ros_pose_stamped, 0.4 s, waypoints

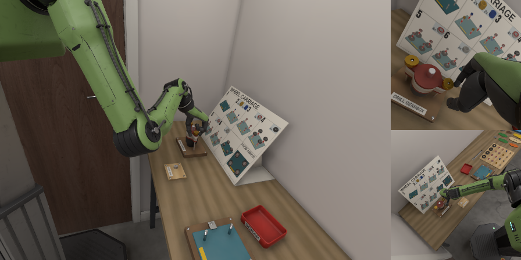R 417 -369 116, 0 0 -100, 67 -74 0, 15, tips 15 26 124, 15 68 125, 6 43 74, -10 40 66. Base. Camera -287 -607 533, 83 28 -47, 38 -92 12
pose: {position: {x: 0.4165, y: -0.3691, z: 0.1162}, orientation: {x: 0.934, y: 0.357, z: 0.000, w: 0.001}}
gripper: {position: 0.0150}
thumb: {thumb_x: 0.0151, thumb_y: 0.0256, thumb_z: 0.1241}
index: {index_x: 0.0149, index_y: 0.0680, index_z: 0.1250}
middle: {middle_x: 0.0065, middle_y: 0.0434, middle_z: 0.0741}
ring: {ring_x: -0.0101, ring_y: 0.0403, ring_z: 0.0658}
base: {forward: 0.0000, left: 0.0000, turn_left: 0.000}

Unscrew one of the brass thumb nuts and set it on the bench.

pose: {position: {x: 0.4553, y: -0.3565, z: 0.1165}, orientation: {x: 0.914, y: 0.405, z: -0.001, w: 0.002}}
gripper: {position: 0.0143}
thumb: {thumb_x: 0.0163, thumb_y: 0.0255, thumb_z: 0.1235}
index: {index_x: 0.0154, index_y: 0.0654, index_z: 0.1249}
middle: {middle_x: 0.0064, middle_y: 0.0435, middle_z: 0.0738}
ring: {ring_x: -0.0101, ring_y: 0.0403, ring_z: 0.0656}
